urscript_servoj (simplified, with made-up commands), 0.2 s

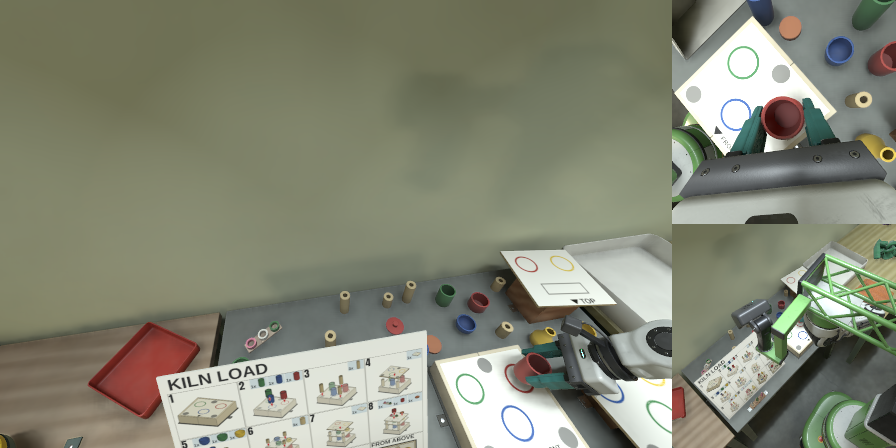R joints 120 63 -112 90 -87 63 -83, 574 -302 887, 32 38 -87, 77 -64 0, 49. Torso joints 554. Base. Camera 522 168 1483, 71 -23 -67, -31 -95 0
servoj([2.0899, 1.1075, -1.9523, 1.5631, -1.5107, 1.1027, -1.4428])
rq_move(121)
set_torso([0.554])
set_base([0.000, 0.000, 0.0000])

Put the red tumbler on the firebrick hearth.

servoj([2.0894, 1.1046, -1.9539, 1.5585, -1.5112, 1.1008, -1.4461])
rq_move(144)
set_base([0.000, 0.000, 0.0001])
